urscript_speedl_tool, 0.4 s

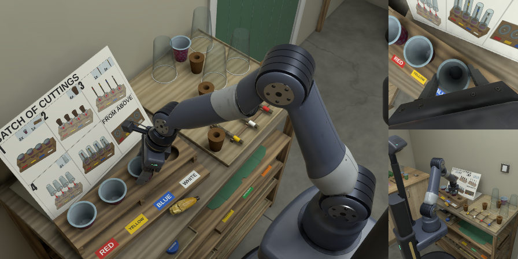R -139 1047 673, -40 92 -4, -8 1 100, 70. Base. Camera 1139, 1 79 61, 100 -1 0

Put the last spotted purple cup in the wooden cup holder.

speedl(in_tool([-0.002, 0.001, 0.007, 0.00, 0.00, 0.00]), a=5)
rq_move(51)
set_base([0.000, 0.000, 0.000])
